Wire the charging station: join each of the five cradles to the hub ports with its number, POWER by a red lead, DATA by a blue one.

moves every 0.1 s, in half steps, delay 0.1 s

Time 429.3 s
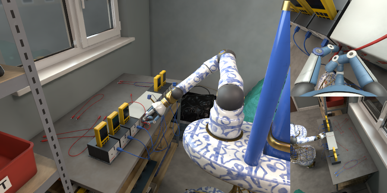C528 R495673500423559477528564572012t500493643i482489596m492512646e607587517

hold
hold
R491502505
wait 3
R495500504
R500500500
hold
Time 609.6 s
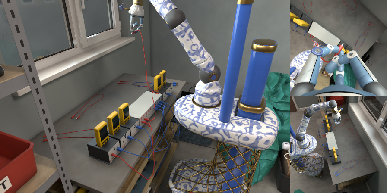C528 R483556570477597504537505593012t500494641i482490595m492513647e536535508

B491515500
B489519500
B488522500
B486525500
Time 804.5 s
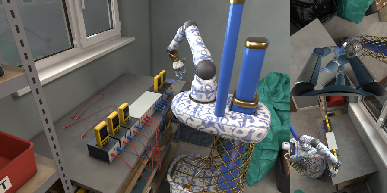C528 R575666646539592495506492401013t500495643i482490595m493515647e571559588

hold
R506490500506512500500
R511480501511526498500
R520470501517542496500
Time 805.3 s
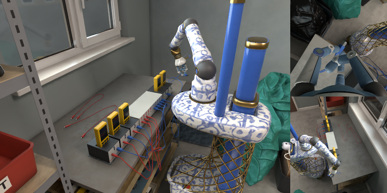C528 R581656645541591493460511409013t500495643i482490595m493515647e569554584

R532458494518562482500
R531460490516562481500
R531460484513562478500
R535462473510564475500
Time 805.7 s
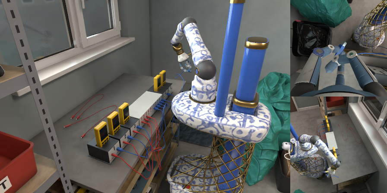C528 R588647643547586483426529439013t500495643i482490595m493515647e567554583

R538466462508564475500
R539468448503564473500
R539472438499564474500
R535480433498562476500
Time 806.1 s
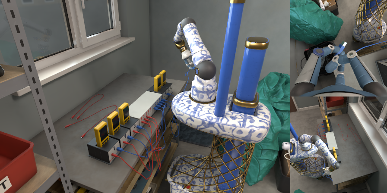C528 R597640633550578464414547481013t500495643i482490595m493515647e566554583

R526490435495562475500
R510502444492564475500
R494514453489564475500
R480526462486564478500
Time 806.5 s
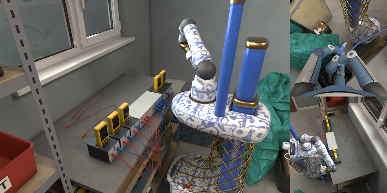C528 R600638619540568439424562519013t500495643i482490595m493515647e567558587

R470536471483564480500
R460544479482564482500
R456546480481564484500
R453548479480564489500
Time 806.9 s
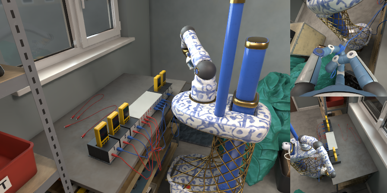C528 R592646613515555418450576542013t500495643i482490595m493515647e570573595

R453550482478564490500
R450552482475564492500
R450552482475566495500
R450552482477566498500e556534510
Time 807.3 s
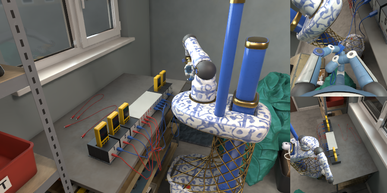C528 R580656608478540411477586545013t500495643i482490595m493515647e577586600

R450552482477566501500e576520503
R453548482479562503500e572516501
R454544484481556503500
R463536487485546505500
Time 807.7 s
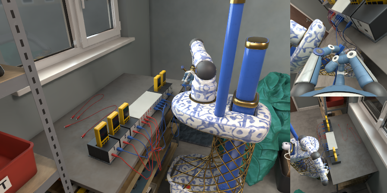C528 R569666605439526425496594535013t500495643i482490595m493515647e590591601

R471528491490534503500
R476518500496520501500
R475510508
R479506510
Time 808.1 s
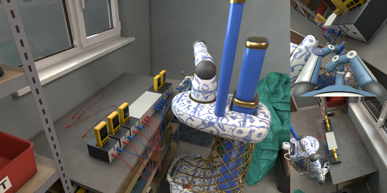C528 R562671605424520438501596529013t500495643i482490595m493515647e592593601

R484502509501500502500
hold
R497500500
hold
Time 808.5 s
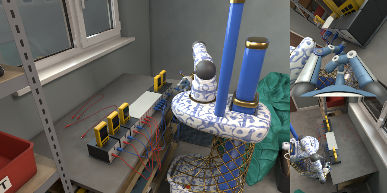C528 R559672606424520438501596529013t500495643i482490595m493515647e591594601

hold
hold
hold
hold
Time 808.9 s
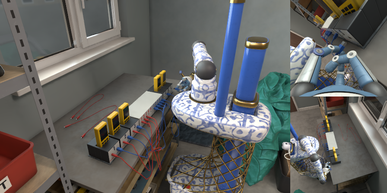C528 R559672606424520438501596529013t500495643i482490595m493515647e591594601

hold
hold
hold
R497504503502502499500
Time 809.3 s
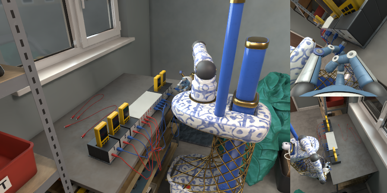C528 R559672606424520438501596529013t500495643i482490595m493515647e591594601

R493508504
R491506505502502499500
R491502505
R493500504
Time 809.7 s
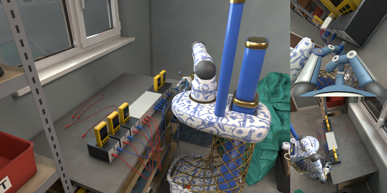C528 R558673607423521439502595530013t500495643i482490595m493515647e590594601

R493500504
hold
hold
hold
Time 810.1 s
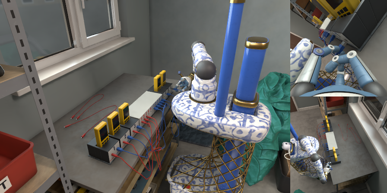C528 R556673607423521439502595530013t500495643i482490595m493515647e590594601

hold
hold
hold
hold
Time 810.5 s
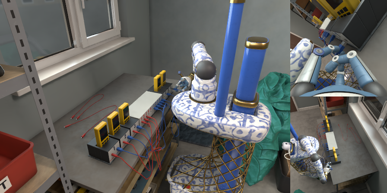C528 R556673607423521439502595530013t500495643i482490595m493515647e590594601

hold
hold
R498498501498500501500
hold
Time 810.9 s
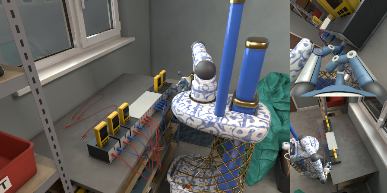C528 R556673608423521439502595530013t500495643i482490595m493515647e590594601

R496500501
R493500504
R493500504
R494500502
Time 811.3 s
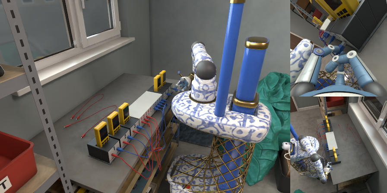C528 R555673608423520439502596530013t500495643i482490595m493515647e589595601

hold
R498498501
hold
hold
